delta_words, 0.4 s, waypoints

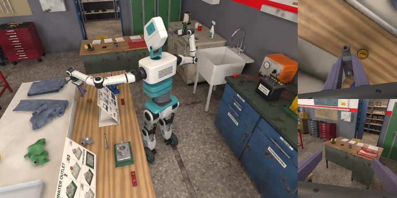R 244 671 2061, -66 19 73, 75 6 66, 128. L -668 1039 1416, 13 99 10, -79 5 62, 22. Base. Camera 1235, -1 62 78, 100 2 0

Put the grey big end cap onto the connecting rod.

R right 0 L right 22 up 32 away 94 tipaway 12 cw 20 tipleft 4 close 22 B500500500
